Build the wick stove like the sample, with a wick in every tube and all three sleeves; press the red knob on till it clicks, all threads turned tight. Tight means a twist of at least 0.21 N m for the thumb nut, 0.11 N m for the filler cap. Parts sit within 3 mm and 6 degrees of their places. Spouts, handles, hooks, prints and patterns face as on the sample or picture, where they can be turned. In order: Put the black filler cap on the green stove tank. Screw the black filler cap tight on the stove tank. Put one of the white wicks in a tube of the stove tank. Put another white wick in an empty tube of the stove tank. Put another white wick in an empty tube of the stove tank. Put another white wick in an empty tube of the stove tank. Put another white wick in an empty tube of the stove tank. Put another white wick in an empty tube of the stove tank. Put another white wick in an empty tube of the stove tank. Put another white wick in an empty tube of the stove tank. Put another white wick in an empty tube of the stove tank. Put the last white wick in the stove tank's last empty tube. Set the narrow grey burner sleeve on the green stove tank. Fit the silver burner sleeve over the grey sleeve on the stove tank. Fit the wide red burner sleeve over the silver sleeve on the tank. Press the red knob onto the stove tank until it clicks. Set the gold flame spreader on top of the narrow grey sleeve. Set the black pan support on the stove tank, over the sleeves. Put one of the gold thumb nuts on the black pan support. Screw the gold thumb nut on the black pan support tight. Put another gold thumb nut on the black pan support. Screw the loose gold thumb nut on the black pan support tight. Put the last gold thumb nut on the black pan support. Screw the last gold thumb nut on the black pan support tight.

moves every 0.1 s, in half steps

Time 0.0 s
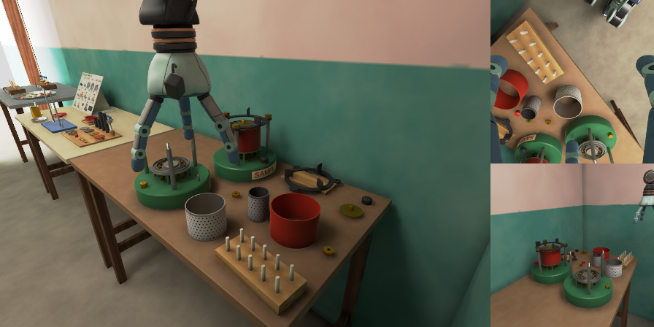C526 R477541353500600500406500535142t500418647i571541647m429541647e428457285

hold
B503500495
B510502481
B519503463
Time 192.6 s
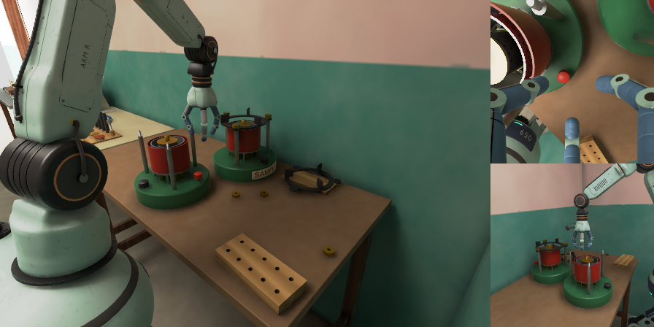C526 R469572460492600503594508468059t500463647i533519646m467519647e438466390

R606528492502528504500
R606530492502526504500
R606530492502528504500
R604530492504528504500
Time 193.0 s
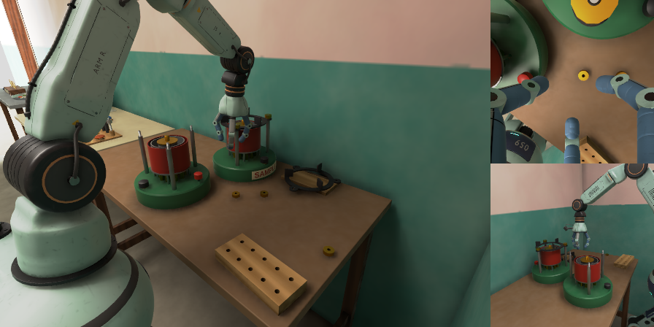C526 R492578459489599506585513449059t500463647i533519646m467519647e449472395

R604530492504528504500
R606530492504528504500
R604528494504528504500
R606530492504528504500
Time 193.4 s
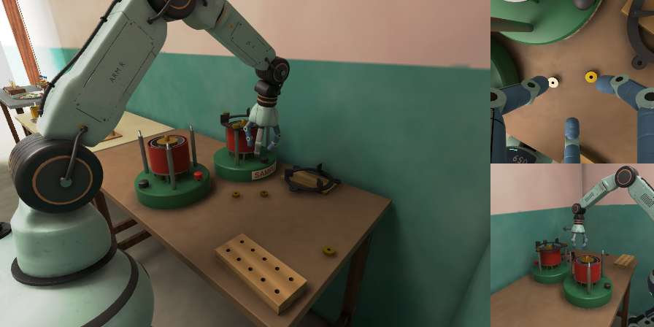C526 R515584457487598512572518433059t500463647i533519646m467519647e463481399

R604530492506526504500
R604530492506528504500
R604530492506528502500
R604528494506528502500
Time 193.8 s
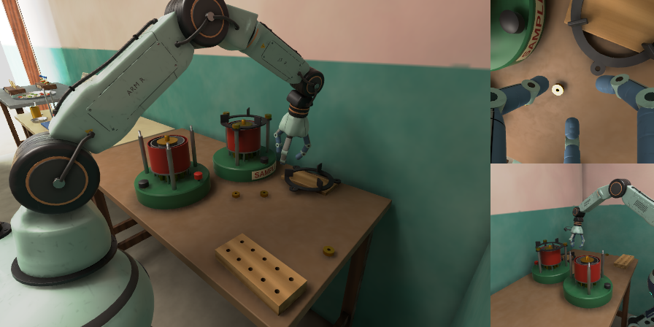C526 R537591456486597519556523421059t500463647i533519646m467519647e478493400

R604528494506528502500
R604532492506528502500
R598538492506528502500
R586544495506528502500
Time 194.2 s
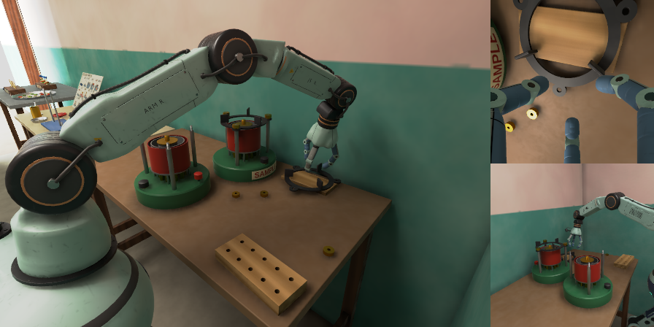C526 R559598454488596525538528412059t500463647i533519646m467519647e492510399

R556548497504524500500
R524548500504518498500
R506530502
R500510500500502498500
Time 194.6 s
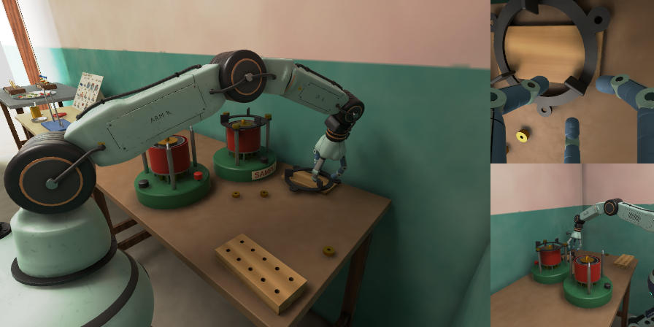C526 R565606454492596528528529409060t500463647i533519646m467519647e496520398

hold
hold
R500508500
R500520498
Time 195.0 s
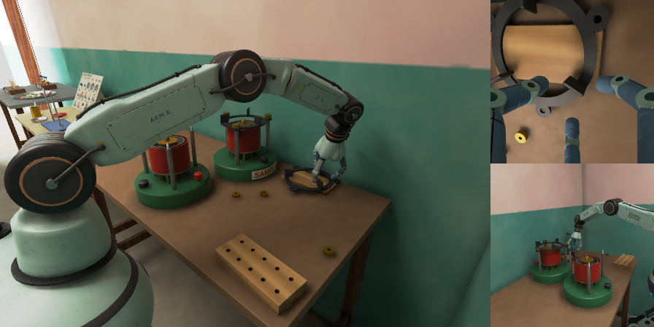C526 R565607454492596528528529409060t500463647i533519646m467519647e496519398

R502528498
R502532498
R500538498
R500542498
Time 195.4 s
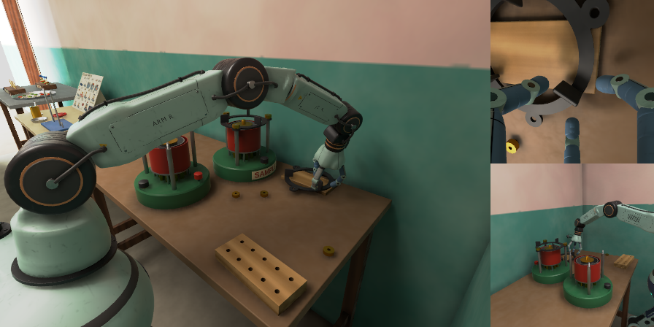C526 R565615453492596528528529409060t500463647i533519646m467519647e497523399

R502536496
R504526490
R506514482
R506504478
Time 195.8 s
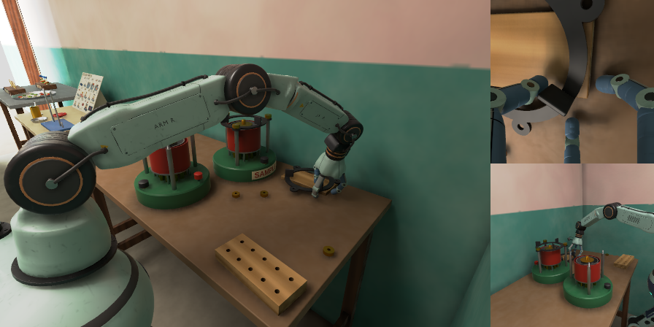C526 R566619451492596528528529409060t500462647i533519646m467519647e499526398

R508500476
R508500478
R504500490
R498500504
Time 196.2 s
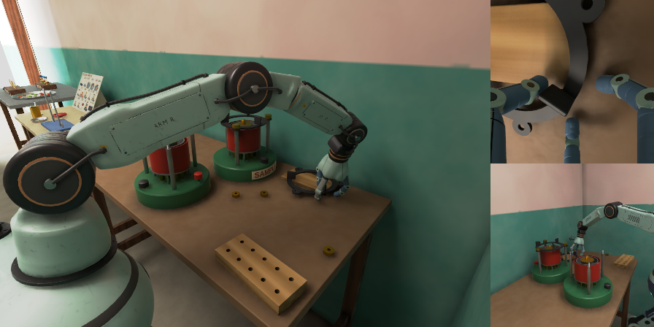C526 R567619447492596528528529409060t500462647i533519646m467519647e499525396

R496500510
R496500510
R498500508
hold
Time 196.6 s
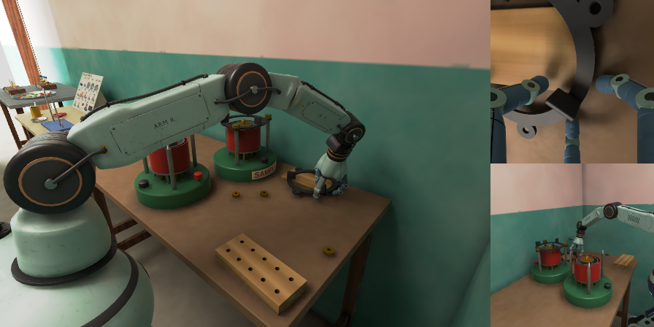C526 R566619449492596528528529409060t500462647i533519646m467519647e499525397

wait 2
R500500498t500506500i496498500m505497500
hold
Rt500506500i496498500m505497500
Rt500506500i496498500m505497500
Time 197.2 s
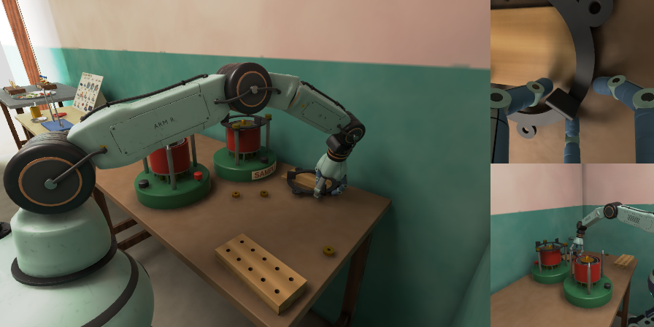C526 R566619449492596528528529409051t500467647i530517646m471517647e499525397

Rt500506500i496498500m505497500
Rt500506500i496498500m505497500
Rt500500499i496498500m505497499
Rt500499499i496498500m500500499
Rt500506498i497498499m504497498
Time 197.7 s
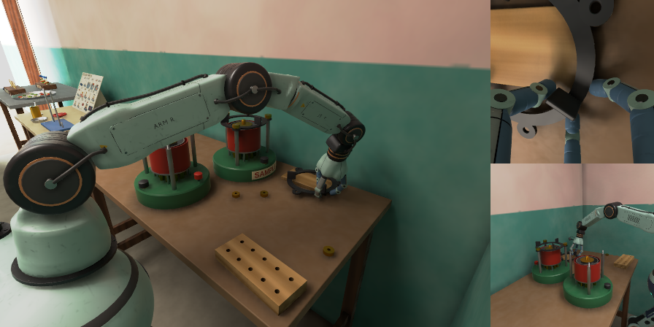C526 R566619449492596528528529409041t500470647i524514647m476514647e499525397

Rt500512497i492495497m510494496
Rt500517495i487492494m515490494
Rt500516494i486490493m516489493
Rm514488493
R500496500i490489495m511488494
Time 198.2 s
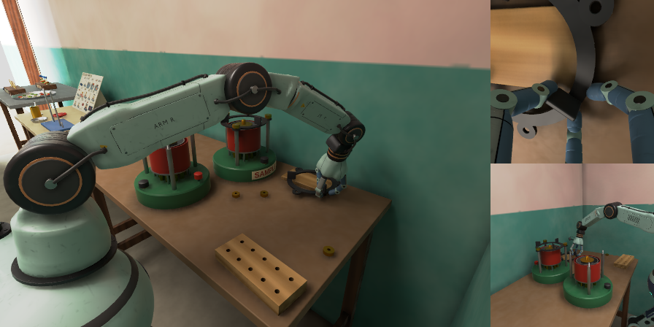C526 R566619449492596528528529409035t500473647i520514645m481514646e499525397

R500472500502498500500i491489495
R500442500502494500500
R500414500500488500500i492489496m509487495
R500392500500482500500
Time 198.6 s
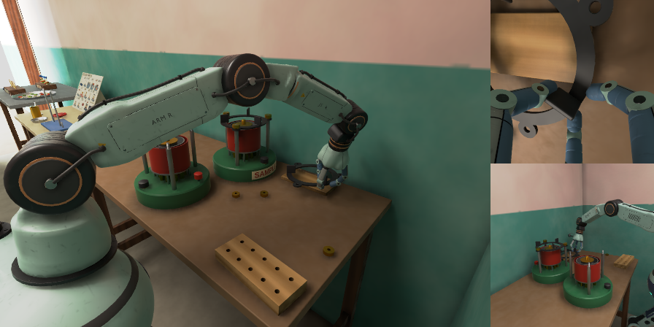C526 R566609449491596527533529410035t500472647i520514645m481514645e498520397

R502386500502480502500
R500386500502482502500i493488496m508486495
R498386500502482502500
R494390498502480502500
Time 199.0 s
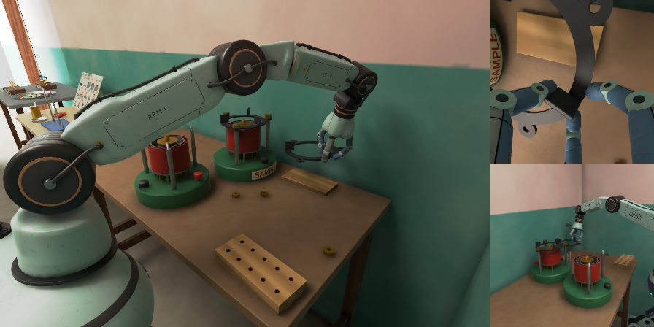C526 R566584449487596525545529415035t500472647i520513645m481513646e496515395

R478394496502478502500
R456404495502476502500
R428424493502476502500i494489496m507487495
R408450492502476502500
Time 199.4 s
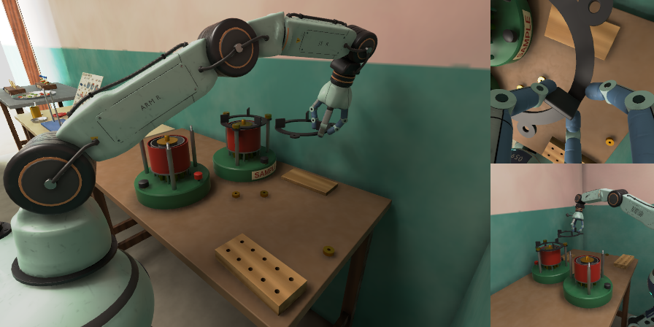C526 R557564448483596523559529424035t500472647i520513645m480513646e490503394

R394472490502478502500
R390488490502480502500t500518493i495489496
R390494492502480504500
R390494494502480504500
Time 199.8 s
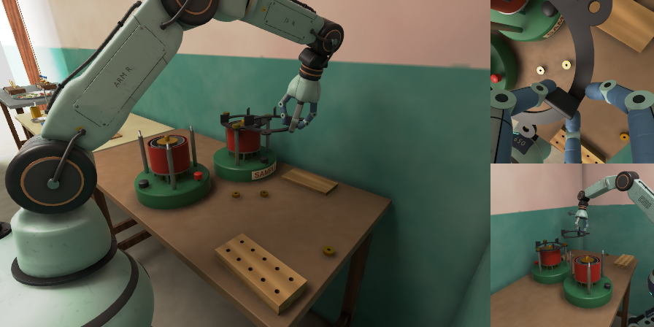C526 R533561446479595521570530435035t500471647i521513645m480513646e472482391

R392494496502482504500i496489497m506486496
R390492502502482504500
R390492506500480504500
R392494510500480504500
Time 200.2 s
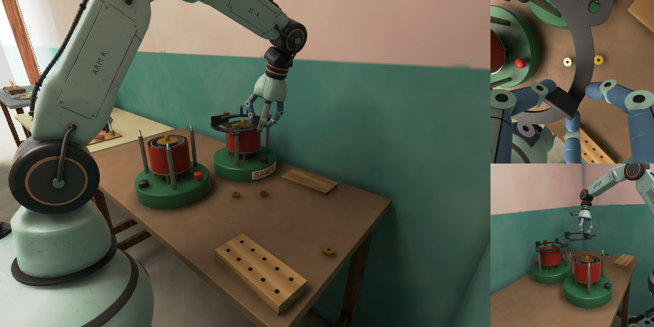C526 R512560446476595519577531445035t500471647i521513645m480512646e457471388

R392494516502482504500
R392494520502482504500
R392492524500480506500
R394492526500480506500
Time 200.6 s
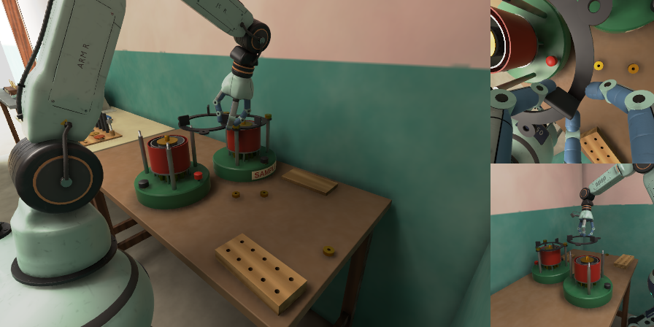C526 R485559450472595515585532458035t500471647i521513645m480512646e446466385

R392494528502482504500
R394496528502482504500
R404502528502482504500
R416512525502482504500
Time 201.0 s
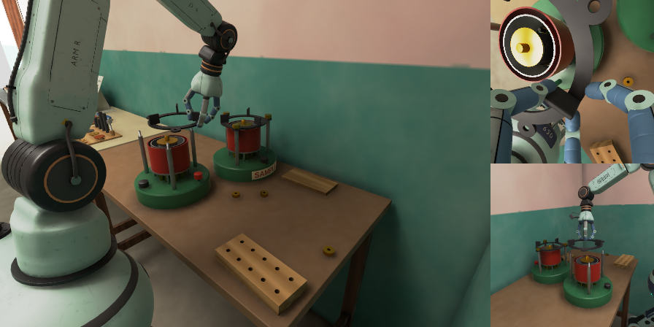C526 R463559456469595511590533470035t500471647i521513645m480512646e438464383

R446526517500484504500
R476536506500488504500
R494526502
R500510500
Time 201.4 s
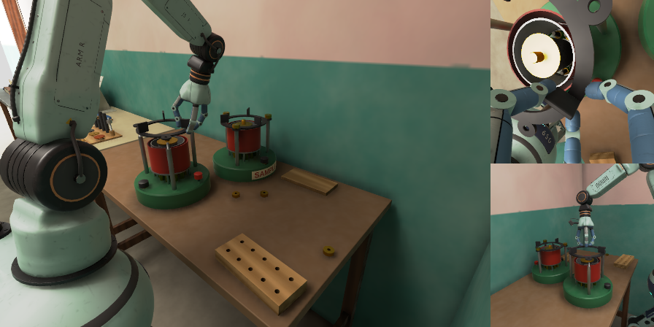C526 R455565458468594508592533478035t500471647i521513645m480512646e438465386

hold
hold
R500504500500500500500
R500510498498500498500
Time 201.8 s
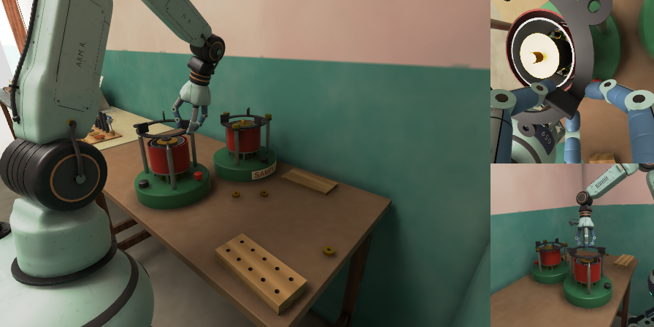C526 R455566458468594508592533478035t500471647i521513645m480512646e438465387

R500514498
R502514500
R502516500500500500500
R500518498
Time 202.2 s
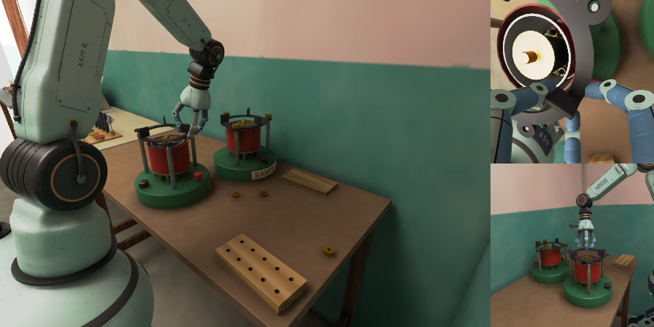C526 R455569458469595507592531478035t500471647i521513645m480512646e439465388

R498520500
R500518500
R500510500
hold
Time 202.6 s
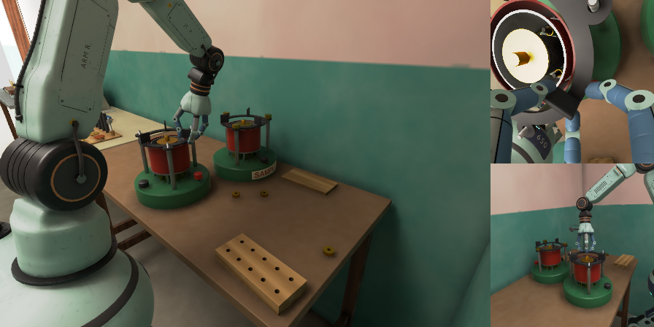C526 R455573458469595507592531478035t500471647i521512645m480512646e440466390

hold
R500502500500498500500t500510497i498495499m504494498
R500500500t500499500i499500500m501500500
Rt500498500i502501500m498501500
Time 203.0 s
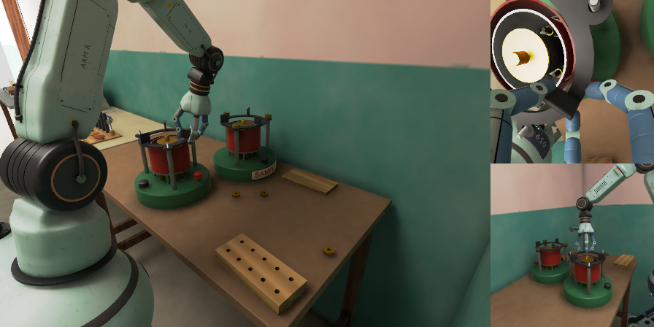C526 R455573458470595506593531479036t500470648i521513645m480513646e440466390

R500500500500502502500t500496500i504502500m496502500
Ri504501500
R500494500
R500476500500498500500t500501499m497501500
